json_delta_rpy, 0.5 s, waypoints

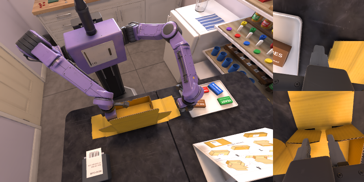R 518 -62 81, 9 -1 -100, -99 14 -9, 39. L 618 330 24, 0 0 -100, -18 -98 0, 0. Base. Camera 803 0 760, -50 15 -85, 40 91 -7

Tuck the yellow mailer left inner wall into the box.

{"right": {"position": {"x": -0.1, "y": -2.0, "z": -10.9}, "rotation": {"roll": -0.2, "pitch": 0.9, "yaw": 0.2}, "grip": 0.43}, "left": {"position": {"x": -0.9, "y": -17.1, "z": -6.0}, "rotation": {"roll": 0.3, "pitch": -0.1, "yaw": 0.4}}}
